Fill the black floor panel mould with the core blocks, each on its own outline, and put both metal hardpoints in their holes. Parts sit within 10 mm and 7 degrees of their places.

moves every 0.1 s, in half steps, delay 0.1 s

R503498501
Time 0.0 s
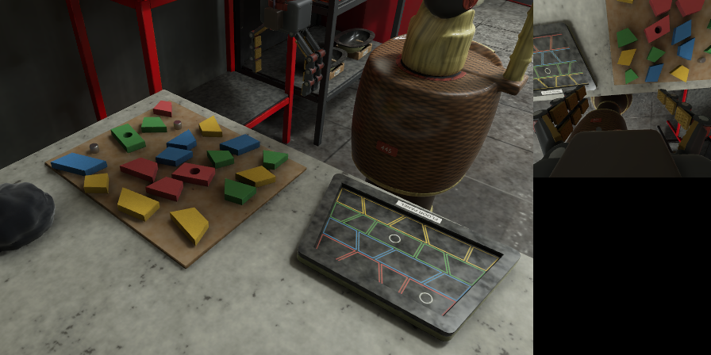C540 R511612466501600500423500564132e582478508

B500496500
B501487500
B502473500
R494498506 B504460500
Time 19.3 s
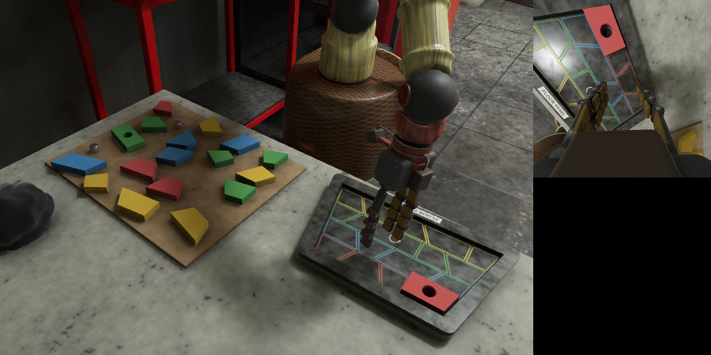C540 R554653400491599493413489451060e560522493

R423498585504540499500
R424496582502538499500
R425498584502538499500
R425496584502540499500
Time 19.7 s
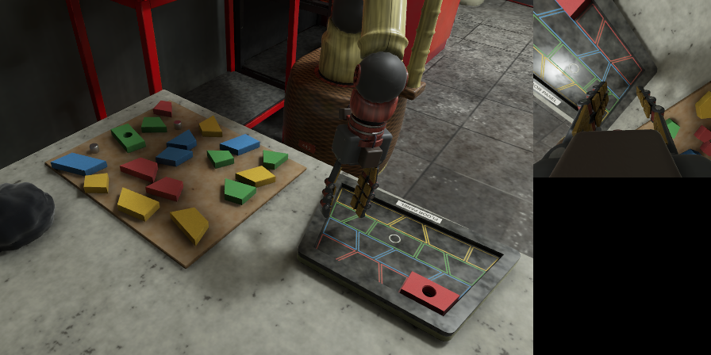C540 R538653417491600497403490477060e554516502

R423496585502540499500
R423496585502538499500
R423498585501538497500
R424498582499540498500
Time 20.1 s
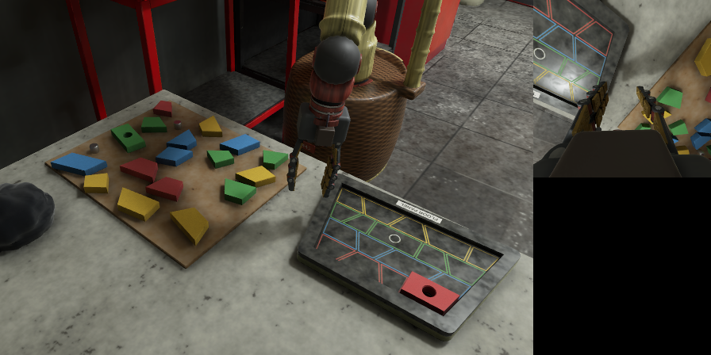C540 R523653435492600500400492505060e547512511

R424498582500540500500
R425496584502538499500
R423496585502538499500
R422496583500540500500
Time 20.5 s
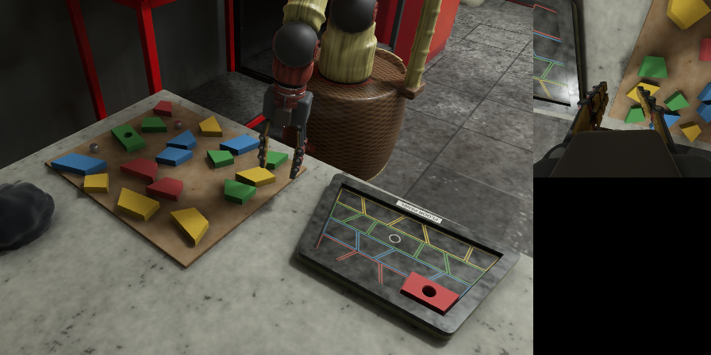C540 R507653451494600502406494533060e542509520

R423498585500540500500
R423498585500538500500
R423498585502538499500
R422496583500538500500
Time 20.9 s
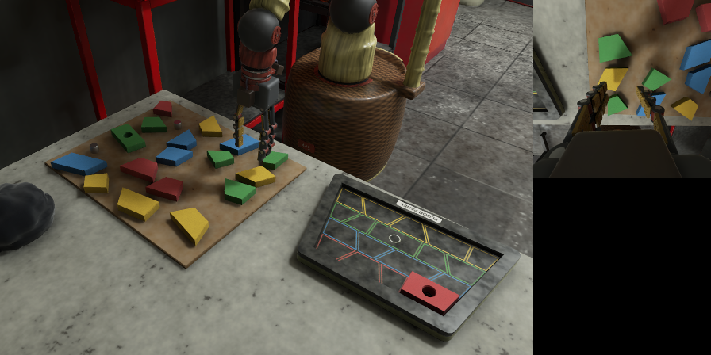C540 R491653469496600502419495558060e536508527

R422496583500540500500
R423496585500540500500
R423496585500540500500
R422498583501538502500
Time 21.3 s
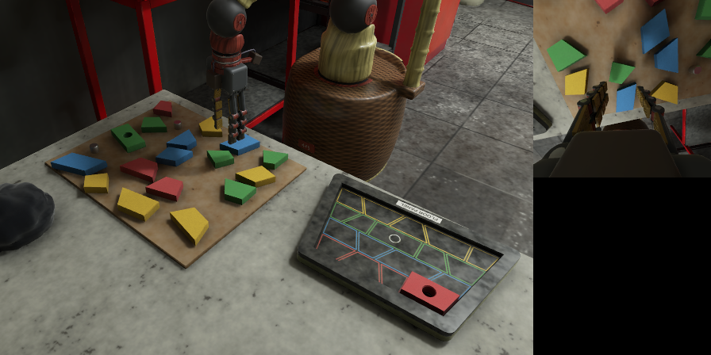C540 R475653486498600502439497579060e530508534

R422498583501538502500
R422498583500538500500
R423496585500540500500
R422496583501540502500
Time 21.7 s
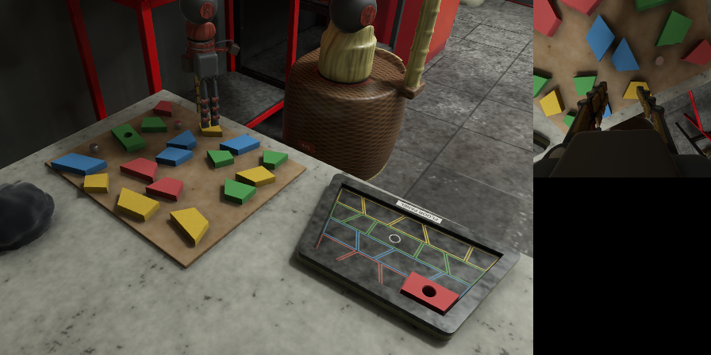C540 R460653503500600502463498593060e523509539

R422498583501538502500
R422500583500538500500
R424504582500538500500
R426510582501538502500
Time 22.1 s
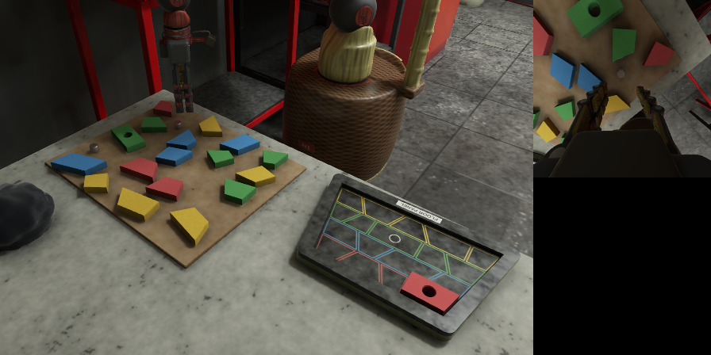C540 R444653520501600501491499600060e514512545

R429514577501540502500
R439518564501538502500
R451520550501534502500
R471518533501526502500
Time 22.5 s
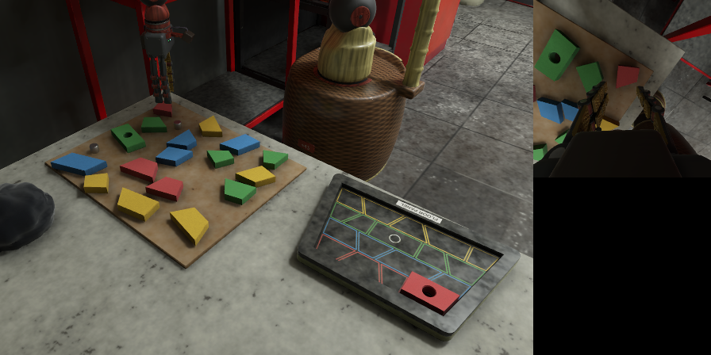C540 R430657534501600500518500598060e504517550

R483510518501516502500
R494504506501508502500
R499500503
hold
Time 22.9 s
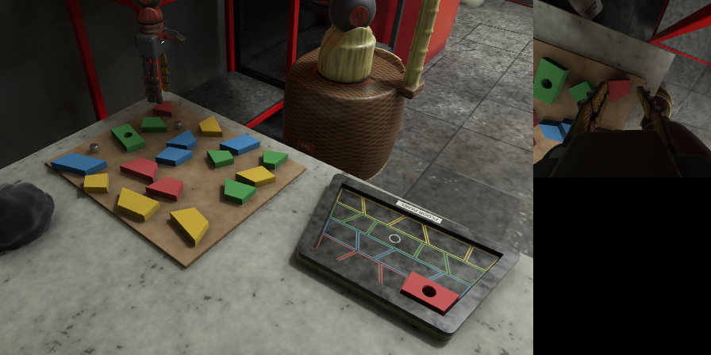C540 R427660538501600500529500596060e502518551

hold
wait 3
R503496497
hold
hold
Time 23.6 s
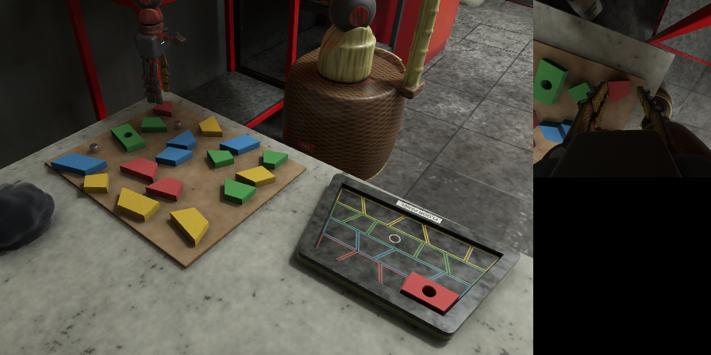C540 R427660538500600500529500596060e502518550

hold
R503502497
R506510494
R506518494
